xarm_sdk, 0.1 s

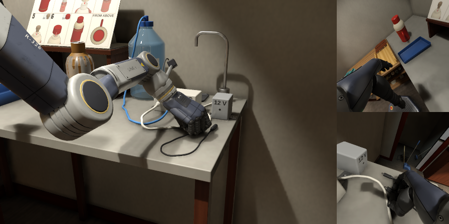R 496 -599 -4, 29 -16 -94, -44 -90 2, 1, tips 17 34 106, 19 57 107, 6 43 71, -10 40 63, -22 40 57. L 481 -64 313, 2 -3 -100, -35 -93 3, 96, tips 15 12 123, 21 -106 124, 4 -106 125, -13 -107 122, -28 -104 102. Camera -266 -561 331, 94 5 -34, 5 -100 0
right.set_servo_cartesian([495.9, -599.2, -3.6, 179.0, -19.1, -26.0])
right.set_gripper_position(11)
right.move_thumb(17.3, 33.9, 105.6)
right.move_index(19.2, 56.8, 107.4)
right.move_middle(6.5, 43.4, 71.1)
right.move_ring(-9.9, 40.4, 63.3)
right.move_little(-21.5, 39.6, 57.0)
left.set_servo_cartesian([481.0, -63.8, 313.0, 178.5, -1.5, -20.7])
left.set_gripper_position(850)
left.move_thumb(15.0, 12.0, 123.1)
left.move_index(21.1, -105.7, 124.2)
left.move_middle(4.0, -106.2, 125.3)
left.move_ring(-12.6, -106.9, 121.5)
left.move_little(-28.2, -104.4, 102.2)

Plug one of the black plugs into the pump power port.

right.set_servo_cartesian([496.2, -599.5, 6.1, 179.0, -19.1, -26.0])
right.set_gripper_position(0)
right.move_thumb(18.4, 41.1, 103.1)
right.move_index(19.9, 48.9, 103.6)
right.move_middle(6.5, 43.4, 68.1)
right.move_ring(-9.9, 40.4, 61.0)
right.move_little(-20.5, 40.6, 55.0)
